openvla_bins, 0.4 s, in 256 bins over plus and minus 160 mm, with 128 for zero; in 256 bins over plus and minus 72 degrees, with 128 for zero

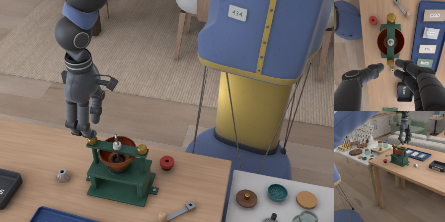R -194 32 1012, 1 74 67, -30 64 -71, 26, tips 0 -25 177, 15 24 178, -15 24 178. Camera 925, 0 -74 -67

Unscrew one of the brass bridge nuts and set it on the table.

126 151 148 128 128 128 36 128 132 128 128 125 128 128 124 128
